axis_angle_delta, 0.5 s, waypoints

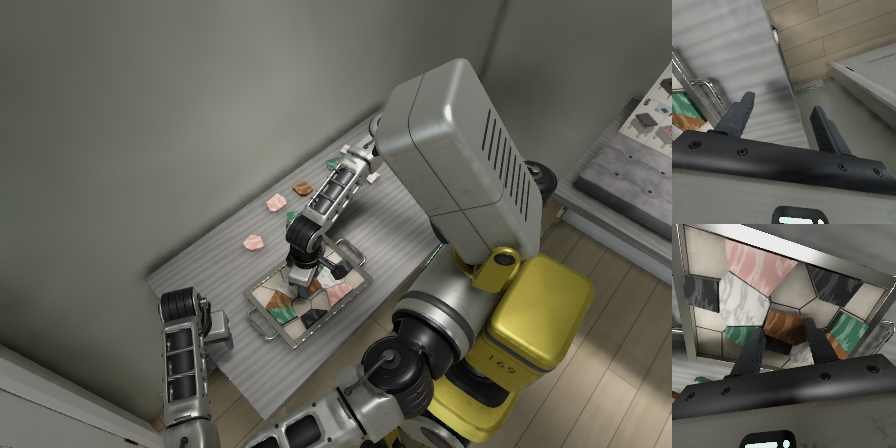R 356 79 853, 0 0 -100, -33 94 0, 50. L 410 338 882, 0 0 -100, 61 79 0, 71. Base. Camera 16 412 1766, 35 -46 -82, -79 -62 0

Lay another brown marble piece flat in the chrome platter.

right position: 0.2 -0.2 -1.4; rotation: -0.11 0.01 -0.99 0.5; gripper: 4.0
left position: 0.0 0.0 0.0
